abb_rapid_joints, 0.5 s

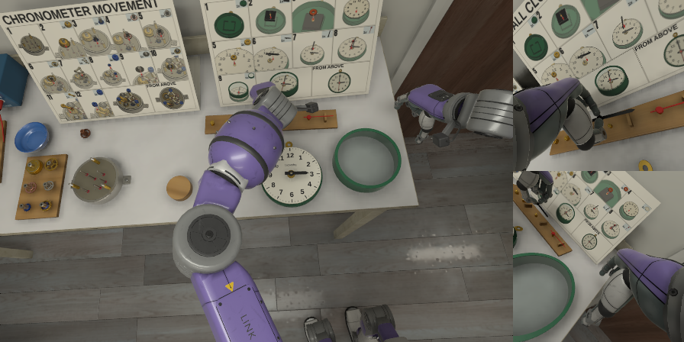R joints 125 56 -105 109 61 -57 56, 561 -199 103, 0 0 -100, 99 13 0, 56, tips 15 -2 125, 15 95 125, 6 44 74, -10 40 66. L joints 120 20 -111 63 69 -49 58, 703 100 54, 0 0 -100, -100 -2 0, 1, tips 18 -34 107, 19 -55 109, 7 -44 67, -10 -40 60. Torso joints 420. Base. Camera 300 179 777, 33 0 -94, -24 -97 -8
T_ROB_R: MoveAbsJ [125.3,56.1,-105.1,109.3,61.4,-56.7,56.4], vmax, fine, tool0;
T_ROB_R: g_MoveTo 56.1;
T_ROB_R: Set_thumb [14.6,-1.6,124.9];
T_ROB_R: Set_index [15.1,95.3,125.3];
T_ROB_R: Set_middle [6.3,43.7,74.1];
T_ROB_R: Set_ring [-9.9,40.3,65.6];
T_ROB_L: MoveAbsJ [119.8,20.0,-111.3,63.3,69.5,-48.6,58.5], vmax, fine, tool0;
T_ROB_L: g_MoveTo 1.2;
T_ROB_L: Set_thumb [17.5,-33.5,107.0];
T_ROB_L: Set_index [18.5,-55.5,108.6];
T_ROB_L: Set_middle [6.6,-44.0,67.2];
T_ROB_L: Set_ring [-9.9,-40.3,59.6];
Set_torso [419.6];
Set_base [0.0,0.0,0.0];

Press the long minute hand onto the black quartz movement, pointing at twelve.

T_ROB_R: MoveAbsJ [125.4,56.2,-105.1,109.4,61.4,-56.8,56.4], vmax, fine, tool0;
T_ROB_R: g_MoveTo 55.7;
T_ROB_R: Set_index [15.1,96.2,125.3];
T_ROB_R: Set_middle [6.3,43.7,73.5];
T_ROB_R: Set_ring [-9.9,40.3,65.7];
T_ROB_L: MoveAbsJ [121.7,20.2,-112.3,66.1,68.2,-51.9,64.8], vmax, fine, tool0;
T_ROB_L: g_MoveTo 0.0;
T_ROB_L: Set_thumb [18.2,-40.0,103.7];
T_ROB_L: Set_index [20.0,-47.9,104.3];
T_ROB_L: Set_middle [6.6,-44.0,63.3];
T_ROB_L: Set_ring [-9.8,-41.2,57.2];
